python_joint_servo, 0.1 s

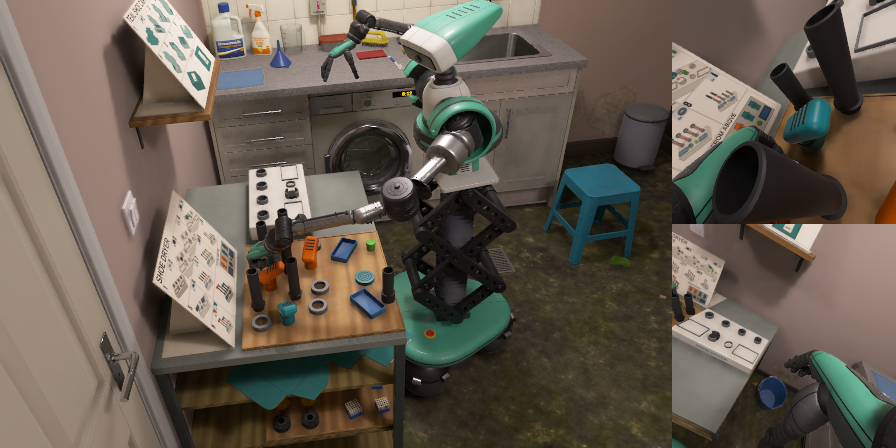R joints 84 114 -45 131 -69 73 -153, 340 -346 360, 1 20 -98, 100 0 1, 96, tips 15 -12 123, 21 106 124, 4 106 125, -13 107 122, -28 104 102. L joints 73 43 -75 51 103 -49 -44, 651 317 24, 0 1 -100, -77 63 1, 23, tips 15 -19 124, 15 -70 125, 6 -44 73, -10 -40 65, -21 -39 59. Torso joints 256. Base. Camera 503 1637 1118, -4 -81 -58, -99 9 -6
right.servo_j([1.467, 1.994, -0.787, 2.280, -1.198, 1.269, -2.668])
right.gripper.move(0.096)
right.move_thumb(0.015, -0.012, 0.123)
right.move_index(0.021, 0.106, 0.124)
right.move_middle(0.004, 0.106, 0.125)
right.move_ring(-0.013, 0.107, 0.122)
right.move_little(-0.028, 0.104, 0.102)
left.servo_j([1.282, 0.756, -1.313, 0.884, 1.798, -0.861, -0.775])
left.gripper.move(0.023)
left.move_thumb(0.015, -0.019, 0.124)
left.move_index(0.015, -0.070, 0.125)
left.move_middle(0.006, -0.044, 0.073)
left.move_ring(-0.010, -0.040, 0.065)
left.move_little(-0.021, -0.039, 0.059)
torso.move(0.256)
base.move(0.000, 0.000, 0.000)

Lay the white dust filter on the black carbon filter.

left.servo_j([1.283, 0.755, -1.312, 0.882, 1.800, -0.865, -0.781])
left.gripper.move(0.008)
left.move_thumb(0.015, -0.025, 0.124)
left.move_index(0.015, -0.064, 0.125)
left.move_middle(0.006, -0.044, 0.070)
left.move_ring(-0.010, -0.040, 0.062)
left.move_little(-0.021, -0.039, 0.056)
